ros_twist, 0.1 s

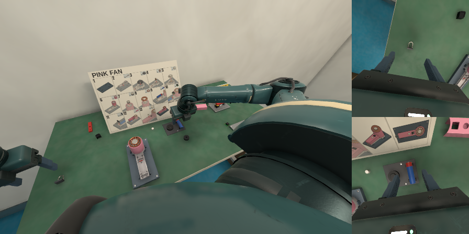R 433 -313 50, 31 -7 -95, -19 -98 0, 59. L 459 226 115, 17 -2 -98, -8 -100 0, 78. Base. Camera 95 -47 501, 58 -41 -71, -58 -82 0

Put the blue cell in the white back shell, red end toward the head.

right_twist: {linear: {x: 0.021, y: -0.004, z: -0.067}, angular: {x: 0.00, y: 0.00, z: 0.00}}
right_gripper: {position: 0.036}
left_twist: {linear: {x: 0.000, y: 0.000, z: 0.000}, angular: {x: 0.00, y: 0.00, z: 0.00}}
left_gripper: {position: 0.078}
cmd_vel: {linear: {x: 0.000, y: 0.000}, angular: {z: 0.00}}
